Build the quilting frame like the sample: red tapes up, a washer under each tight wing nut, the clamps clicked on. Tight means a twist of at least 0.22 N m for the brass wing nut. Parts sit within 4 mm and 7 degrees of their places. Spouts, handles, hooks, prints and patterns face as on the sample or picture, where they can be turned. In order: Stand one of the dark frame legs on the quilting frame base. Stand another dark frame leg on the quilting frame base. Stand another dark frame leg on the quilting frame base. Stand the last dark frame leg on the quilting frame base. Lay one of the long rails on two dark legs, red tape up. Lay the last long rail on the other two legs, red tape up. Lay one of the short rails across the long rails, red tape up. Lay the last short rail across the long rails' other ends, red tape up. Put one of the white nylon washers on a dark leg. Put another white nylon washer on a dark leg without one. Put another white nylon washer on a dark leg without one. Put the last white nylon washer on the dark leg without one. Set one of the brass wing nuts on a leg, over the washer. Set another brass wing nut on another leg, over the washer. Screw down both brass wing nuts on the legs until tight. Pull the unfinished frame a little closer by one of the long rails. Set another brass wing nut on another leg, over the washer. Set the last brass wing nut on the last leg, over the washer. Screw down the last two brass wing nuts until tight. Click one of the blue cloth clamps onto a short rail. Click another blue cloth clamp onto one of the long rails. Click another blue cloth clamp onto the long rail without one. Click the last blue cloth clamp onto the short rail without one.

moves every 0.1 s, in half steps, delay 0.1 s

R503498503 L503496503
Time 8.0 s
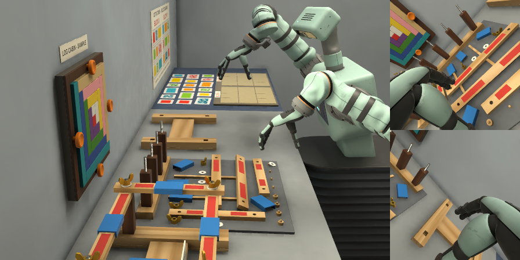C519 R536583638500600500400500503081t513490603i518589604m503590605e572538712 L562612548500600500600500497080t513510603i518411604m503410605e648598522

R504498502
R506500498495502497500
R510502494488502492500e496504501
R517506486483504486500e497504505
R524506479474506480500e494506505
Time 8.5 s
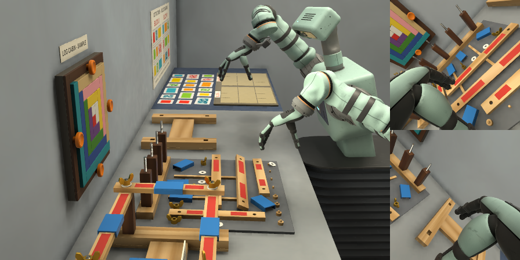C519 R538584636505600494400505504081t513490603i518589604m503590605e572538712 L562612548500600500600500497080t513510603i518411604m503410605e648598522

R532506472466510474500e492508509
R539504466460514466500e491510514
R545500461453518458500e488514516
R550490457448524450500e487516519
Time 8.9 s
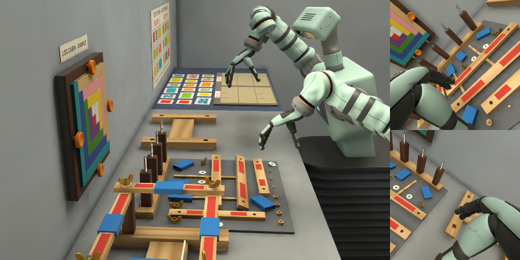C519 R546585628525591466405529508081t513490603i518589604m503590605e570540715 L562612548500600500600500497080t513510603i518411604m503410605e648598522

R554478453445532439500e487516519
R553462451441538429500e487516522
R549442452439544421500e487518525
R537426457438550408500e484524527
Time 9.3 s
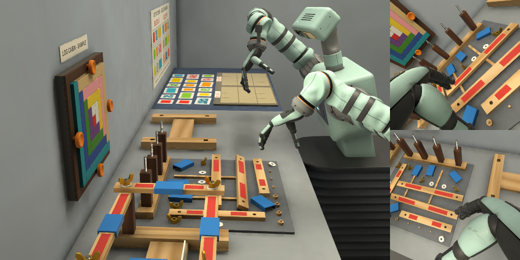C519 R558578615545549425433574508081t513490603i518589604m503590605e568543720 L562612548500600500600500497080t513510603i518411604m503410605e648598522

R519412467441554395500e485524529
R499404477443558383500e485524529 L501496502
R474402491445560373500e487526530
R450406506448560365500e487528530
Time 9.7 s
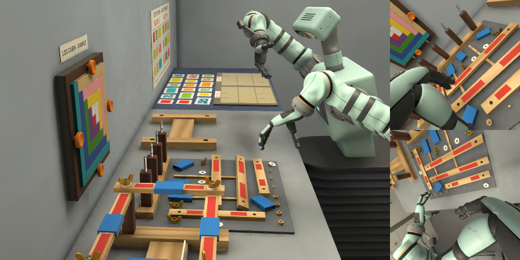C519 R559557607516480403509598481081t513490603i518589604m503590605e566547727 L562612548500600500600500497080t513510603i518411604m503410605e648597522

R427420523450558358500e487530530
R409434539448558355500
R396450554445562357500
R393472569444562363500
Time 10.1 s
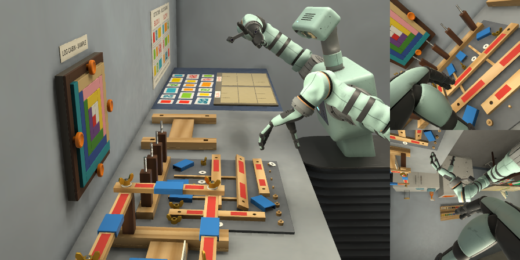C519 R538540613439470426567531433081t513490603i518589604m503590605e564551733 L562612548500600500600500497080t513510603i518411604m503410605e648598522

R399502579445562367500
R413530589448564373500
R431554594450564382500
R454568596454564389500
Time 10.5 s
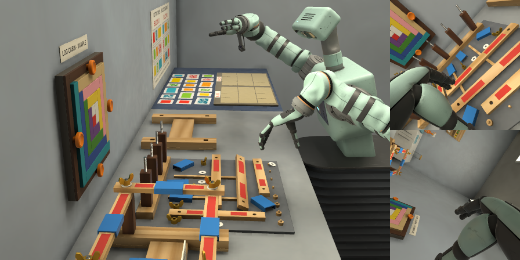C519 R516545632411531466515449415081t513490603i518589604m503590605e564555739 L562612548500600500600500497080t513510603i518411604m503410605e648598522

R476576595462564398500e504510523
R497578590469564410500e500514518
R512576587476562420500e502512517
R526568581484556429500e504508517
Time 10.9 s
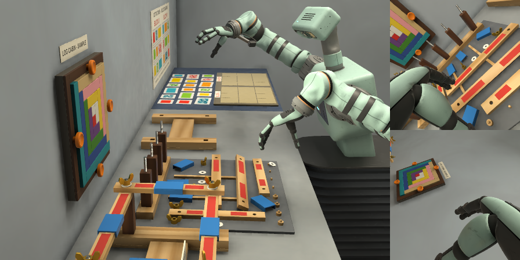C519 R512565653443581486436446444081t513490603i518589604m503590605e565558745 L562612548500600500600500497080t513510603i518411604m503410605e648598522

R532556576490552440500e502508511
R535546568495548451500e499510508
R537538561499542459500e504504510
R536528554502534466500e504504510
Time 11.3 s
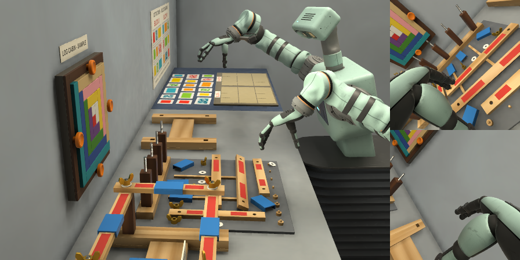C519 R520578669479598494405478479081t513490603i518589604m503590605e566560748 L562612548500600500600500497080t513510603i518411604m503410605e648598522

R531518545505528475500e498508504
R524514537504522480500e500504503
R519510528505516485500e501502504
R516504521504512489500e498504501
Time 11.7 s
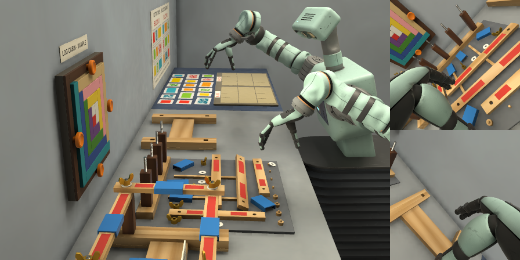C519 R526583678496600499400496498081t513490603i518589604m503590605e567560750 L562612548500600500600500497080t513510603i518411604m503410605e648598522

R509500513
R505498506502502499500
hold
hold
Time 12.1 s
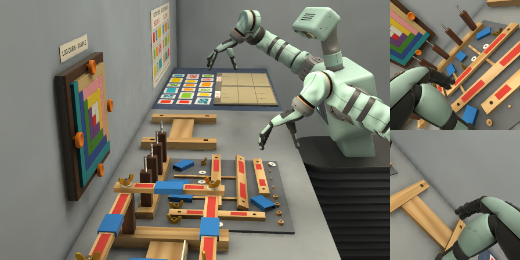C519 R528584680500600500400500502081t513490603i518589604m503590605e567560750 L562612548500600500600500497080t513510603i518411604m503410605e648598522

hold
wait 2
R504494505
hold
hold
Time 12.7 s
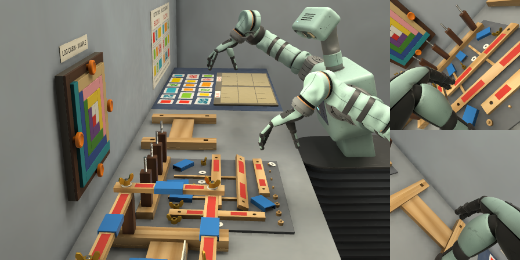C519 R528583680500600500400500502081t513490603i518589604m503590605e567560750 L562612548500600500600500497080t513510603i518411604m503410605e648598522

hold
Le490510498
Le478534496
Le466548495
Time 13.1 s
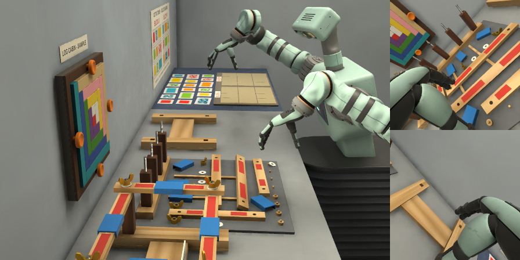C519 R528583680500600500400500502081t513490603i518589604m503590605e567560750 L562612548500600500600500497080t513510603i518411604m503410605e646601522

Le463552497
Le457552500
Le454550502
Le451550505
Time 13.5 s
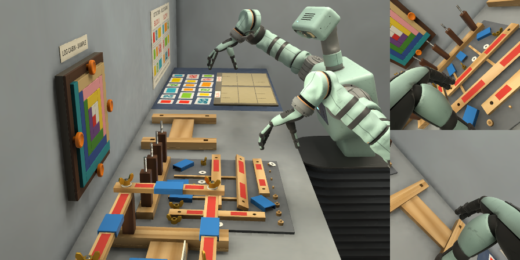C519 R528583680500600500400500502081t513490603i518589604m503590605e567560750 L562612548500600500600500497080t513510603i518411604m503410605e637613522

Le453544507
R501498502t500501501i500499501m500498500 Lt500499500i500501500m500502500e454540508
R493500498t500507501i500493501m500493500 L485494513t500493501i500507501m500507500e453516504
R483502493t500511501i500488501m500488500 L461490528t500489501i500512501m500512500e449484496
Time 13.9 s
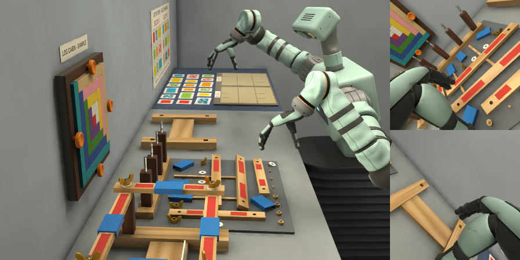C519 R527583680500600500400500502081t513492604i518586605m503588605e567560750 L560611549500600500600500497080t513509604i518413605m503413605e627621523

R474506488t500514501i500489500m500488500 L442486543t500485501i500514501m500512500e441462493
R468508485t500513500m500488500 L427484550t500487500i500512500m500512500e434452494
R463508482t500512500i500493499m500488500 L420484554t500488500i500511500m500512500e432442498
R459512480t500505500m500495500 L419484557t500489500i500507500m500505500e432438504
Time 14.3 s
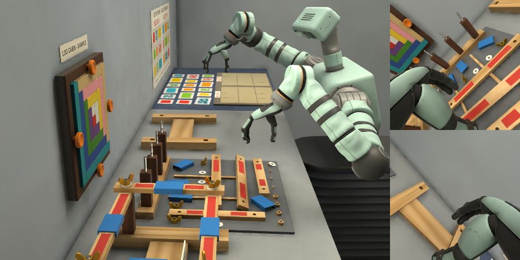C519 R520585676500600500400500502054t513507605i518574605m503573605e563563745 L544609559501600499600499497052t513493605i518429605m504428605e613610522

R458512479498498501500t500505500i500495500m500495500 L421482555t500498500i500501500m500501500e431436509
R458510479i500495500m500497500 L421482555t500498500i500502500m500503500e429440516
R458512479t500511499i500494500m500496500 L420484554t501480496i500514498m500509499e419462526
R456510477t499500500i500499500m500499500 L420482554503498503500t499500500i500501500m500501500e407488536
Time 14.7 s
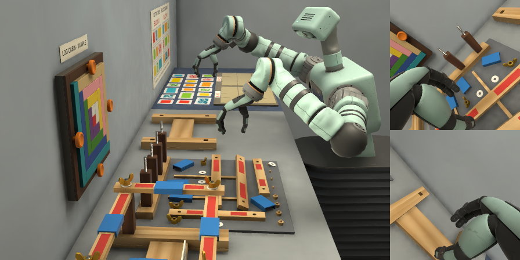C519 R510589671500600500400500501042t513512604i518567605m504567605e558568738 L526606571501600499600499498039t513486604i518435605m504433605e597596525

R456512477500498500500t500509499i500494499m500496499 L418484555t500502500i500499500m500501500e396510548
R456510477t500497500i500501500m500499500 L418482558
R455510478t500497500m499500500 L419484560
R458508479i500502500m500502500 L419482560t500502500
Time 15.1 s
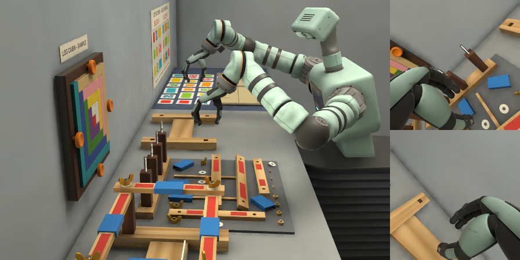C519 R499592665501600500400501500038t513515604i518566605m503566605e554572729 L507603582501600500600499499040t513487604i518434605m504433605e576597537

R460508479m500501500 L421482558
R460508479 L419482557
R462510480500498503500 L419484557e431506589
R464508483 L419486557498500504500e436508598
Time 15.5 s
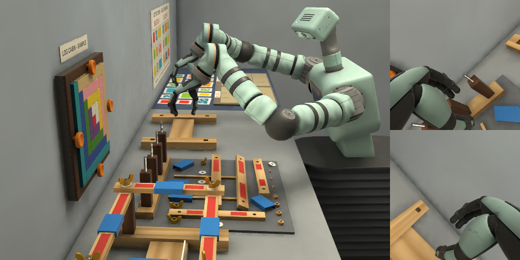C519 R489595660501600501400501500042t512512604i518566605m503567605e551575719 L489599594501600500600499498041t513488604i518434605m504433605e559596554

R470506487 L425488554e447498594
R477504488 L434488549500500503500
R482502489 L446490539
R485502492498498501500 L460492530
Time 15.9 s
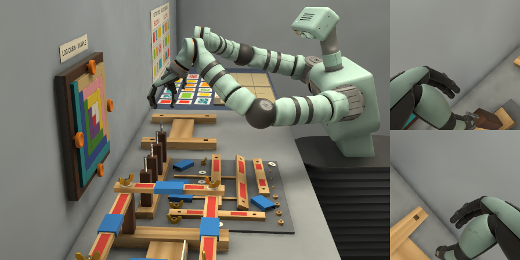C519 R482597657501600501400501500042t512512604i518566605m503567605e551576712 L473597604501600500600499499041t513488604i518434605m504433605e550593572

R493500495 L477494520
hold
hold
hold
